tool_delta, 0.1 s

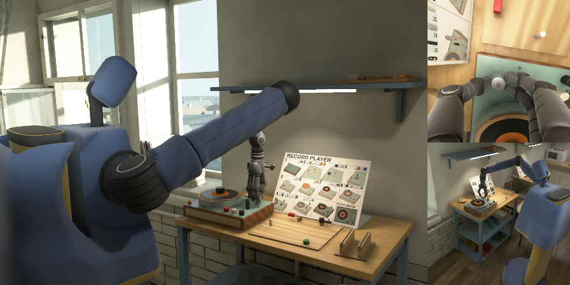R 187 524 1731, 0 100 -2, -52 -1 -85, 28, tips 0 -27 177, 15 24 178, -15 23 178. Base. Camera 623, 0 15 99, 100 3 0

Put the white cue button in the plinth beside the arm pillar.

R500500476500500500501t500501500i500501500m500502500 B500500500
